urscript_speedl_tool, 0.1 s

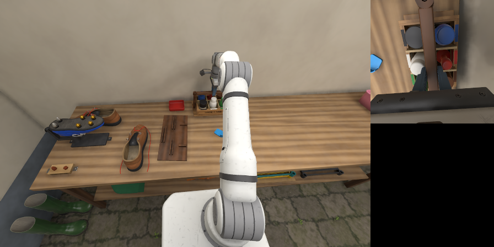R 186 617 784, 0 100 0, -8 0 100, 21. Base. Head -5 50. Camera 760, 0 77 64, 100 0 0

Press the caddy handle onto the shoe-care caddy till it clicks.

speedl(in_tool([0.000, 0.000, 0.005, 0.00, 0.00, 0.00]), a=5)
rq_move(255)
set_base([0.000, 0.000, 0.00])
set_head([0.00, 0.00])
